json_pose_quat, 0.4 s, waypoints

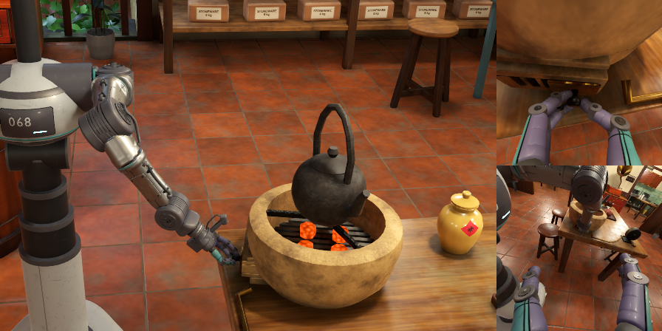R 265 -71 284, 4 92 -39, 93 10 35, 83, tips 0 -50 96, 8 49 97, -8 49 97. L 333 418 42, 17 73 -67, 97 -23 0, 6, tips 0 6 93, 8 -13 98, -8 -10 98. Camera 1509 216 928, -86 17 -48, 17 99 4
{"right": {"position": [0.265, -0.071, 0.284], "rotation": [0.297, -0.479, -0.681, -0.468], "gripper": 0.083, "thumb": [0.000, -0.050, 0.096], "index": [0.008, 0.049, 0.097], "middle": [-0.008, 0.049, 0.097]}, "left": {"position": [0.333, 0.418, 0.042], "rotation": [0.255, -0.716, -0.566, -0.320], "gripper": 0.006, "thumb": [0.000, 0.006, 0.093], "index": [0.008, -0.013, 0.098], "middle": [-0.008, -0.010, 0.098]}}

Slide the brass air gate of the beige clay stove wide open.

{"right": {"rotation": [0.297, -0.478, -0.681, -0.468]}, "left": {"position": [0.324, 0.407, 0.055], "rotation": [0.254, -0.717, -0.565, -0.320], "gripper": 0.010, "thumb": [0.000, 0.008, 0.093], "index": [0.008, -0.017, 0.098], "middle": [-0.008, -0.015, 0.097]}}
